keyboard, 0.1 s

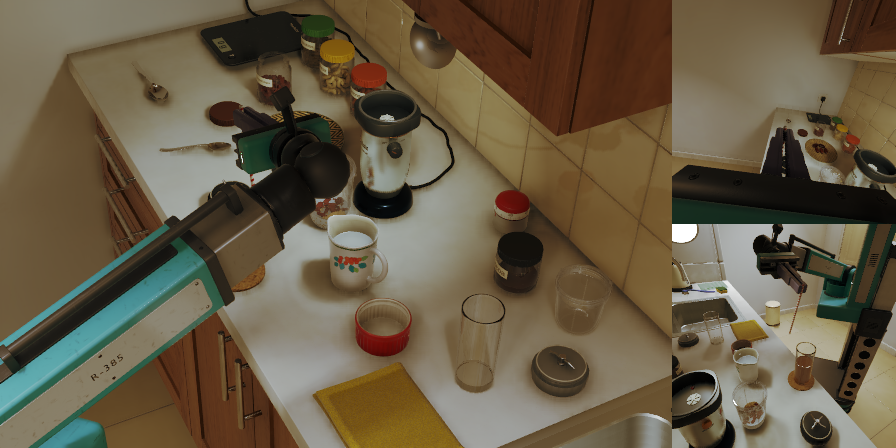R -121 943 1393, -44 28 86, 89 0 45, 5. Camera 2192, 1 64 77, 100 -2 0

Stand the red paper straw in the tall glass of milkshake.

> a9 r3 w10 i2 j1 z2
